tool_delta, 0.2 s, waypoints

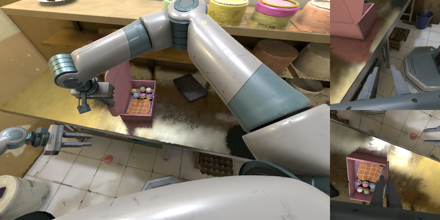R -254 448 357, 0 94 34, -100 0 -1, 8. L -403 624 243, 67 70 24, 33 0 -94, 33. Base. Head -12 54. Camera 661, 0 81 58, 100 0 0

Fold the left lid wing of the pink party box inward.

R499495500494500484501 L500500500 B500500500
